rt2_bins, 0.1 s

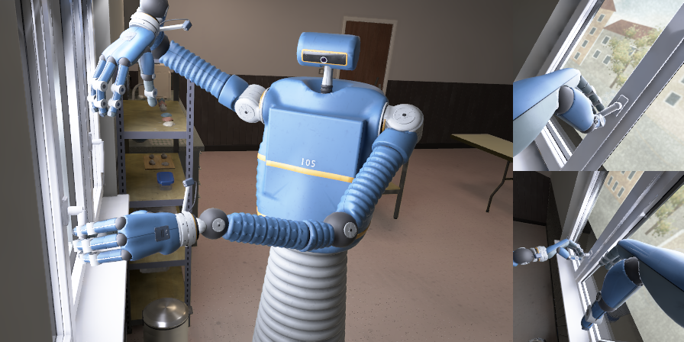R 591 -417 1633, 0 0 -100, 100 0 0, 154, tips 26 -17 196, 37 167 198, 7 168 200, -22 168 194. L 883 -315 1368, 29 -92 -26, -93 -21 -29, 10, tips 26 -55 198, 37 -91 199, 7 -92 199, -22 -89 194. Camera 1561 431 1881, -86 -39 -33, -43 90 7

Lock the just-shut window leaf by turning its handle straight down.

0 128 128 128 128 128 128 0 128 128 128 128 128 128 128 128 128 128 128 128 125 126 127 119 137 128 255 128 128 128 128 128 128 128 128 128 128 128 128
